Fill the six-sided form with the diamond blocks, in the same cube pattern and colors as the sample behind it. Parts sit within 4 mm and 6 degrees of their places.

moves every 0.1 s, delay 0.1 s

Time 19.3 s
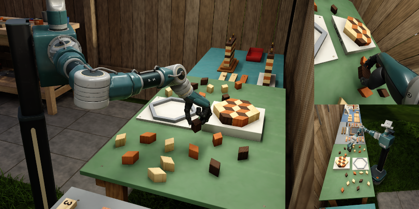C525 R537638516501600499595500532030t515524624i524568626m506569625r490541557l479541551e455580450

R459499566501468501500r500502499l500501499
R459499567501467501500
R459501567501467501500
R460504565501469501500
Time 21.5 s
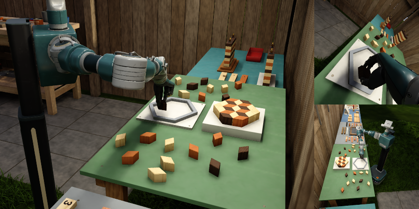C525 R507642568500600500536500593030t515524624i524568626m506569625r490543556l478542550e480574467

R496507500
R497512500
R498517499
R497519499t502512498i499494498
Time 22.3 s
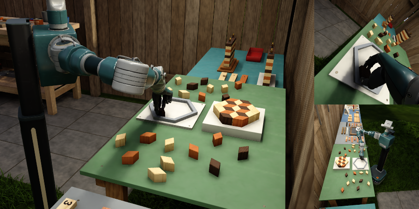C525 R505652567500600500536500593030t515524624i524569625m506569625r490543556l478542550e480578468

hold
hold
R498500500t501506499i499497499m500497499
R498501500t500499500i500499500m500499500
Ri500501500m500501500
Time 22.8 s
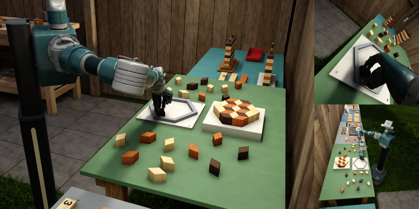C525 R505652567501600500536500593031t515524624i524569625m506569625r490543556l478542550e480578468

R498500501t500498500i500501500m500501500
R498496501t500498500i500502500m500502500
R499491501t500497500i500503500m500503500e499494500
R499483501t500493500i500508500m500508500r500499504l500499503
R498478498
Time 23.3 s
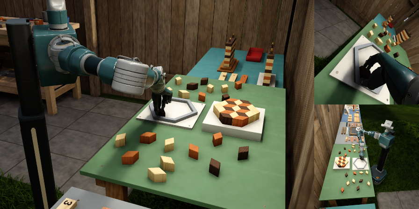C525 R505651567500600500536500593036t515521624i524572625m506572625r490543556l478542550e480577467

R495481484r500498507l501498506
R492488468500498500500l500499503
R488495450500497500500r500501503
R487499439500496500500r500500502l500500502
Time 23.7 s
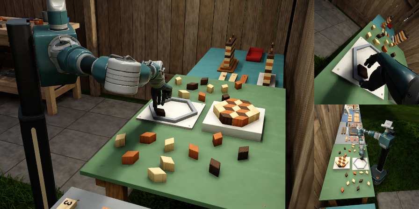C525 R503644560500600500535500594049t515515624i524579625m506579625r490541563l478539556e473576461

R485504433500496500500r500500502
R485507433500495500500r500499502
R486509441499496500500l501500502e436518480
R489509451499496500500e450516489
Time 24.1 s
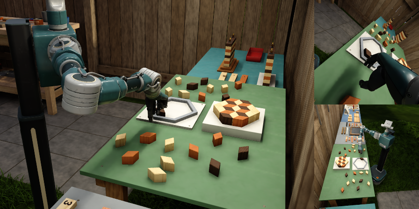C525 R498645534501600501530499595049t515515624i524579625m506579625r490541565l478539558e445584445

R492508464
R494506475499498500500
R497504488
hold
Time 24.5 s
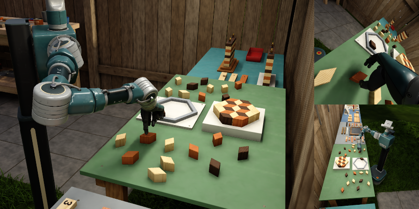C525 R494649517501600500526500597049t515515624i524579625m506579625r490540566l479539559e428588442

R500500501
hold
R499501501t500503500i500497500m500497500
R499508501500499500500t500509500i500492500m500491500
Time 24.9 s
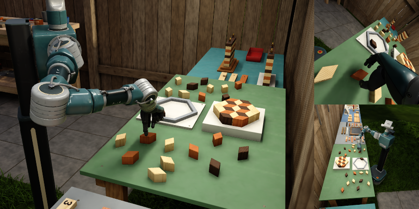C525 R494649516501600500526500597049t515515624i524579625m506579625r490540566l479539559e428589442

R499515501500498500500t500501500i500498500m500498500
R500516501t500506499i500498499m500498499r500500499l500500499
R500513500t500501500i500498500m500497500r500500501l500499500
Rt500504500i500496500m500495500
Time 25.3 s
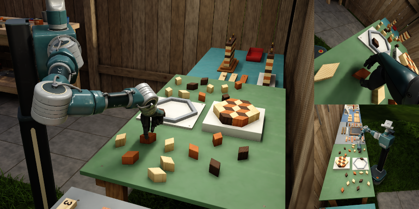C525 R494654516501600500524500597040t515519624i524574625m506574625r490540566l479539559e430588442

R499502501t500503500i500496500m500496500r500500501l500500501
Rt500504500i500496500m500496500
R499499501t500501500i500501500m500499500
R499496501t500505499i500499500m500498499r500500499l500500499
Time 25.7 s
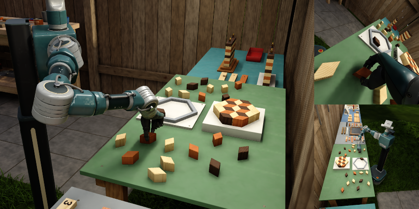C525 R494656516501600500524500597032t515523624i524570625m506570625r490540566l479539560e430588442

R499492501t501509498i499497499m500496498r500500497l501500497
R499484501t501510498i499495499m500495498
R500476502t500510498i499495499m500494498r500500497l501501497
R503472509r500500497l501500497
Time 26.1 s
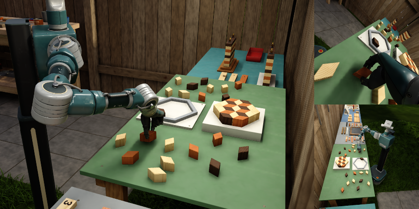C525 R494652516501600500524500597031t516524624i523570625m506569625r490540564l479539557e429588442

R509473518500501500500r500500497l500500498
R518479533500503500500r500500497l500500498
R527485545500504500500
R531490553500504500500r500501497l500501498
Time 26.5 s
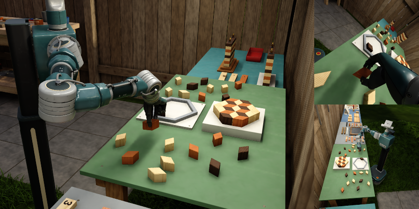C525 R498642523501600500526500597030t515524624i523569625m506569625r490540560l479539554e436586443

R531492554500504500500
R530494553500504500500e558482530
R529497551500505500500r499501498l500501499e554481534
R525502545500504499500e544484532
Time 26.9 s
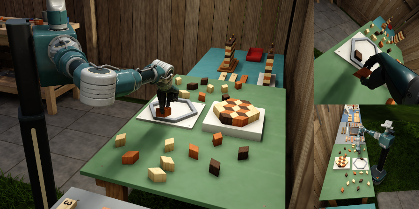C525 R511639544500600500531500595030t515524624i523569625m506569625r490541558l479540552e462578453

R520506537501503499500e534490529
R513508525501502499500r500501499l500501499
R508508515
R503505507500501499500
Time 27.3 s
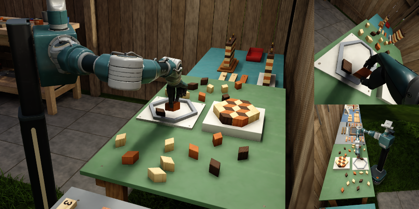C525 R520641560500600500535500594030t515524624i523569625m506569625r490542556l478542551e478573465

hold
hold
hold
R498507500500500501500
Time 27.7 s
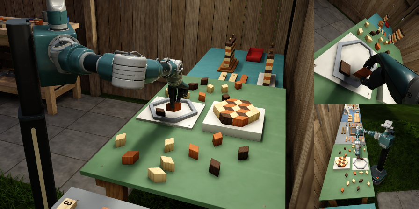C525 R522642562501600500536499593030t515524624i523569625m506569625r490542556l478542551e479573467

R498514500499499502500
R498520498
R499519498
R498517497
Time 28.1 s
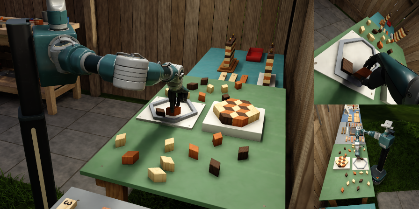C525 R521648561499600499535501594030t515524624i523569625m506569625r490542556l478542551e480575468

R498512498
hold
R499502500
hold
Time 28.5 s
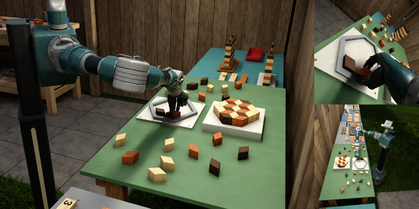C525 R521652560499600500535501594030t515524624i523569625m506569625r490542556l478542551e480577468

hold
R498500500t500508498i500497499m500496499
R498501500t500503500i500499500m500498500
Rt500499500i500501500m500501500
Rt500498500i500501500m500501500
R499496501t500498500i500502500m500502500
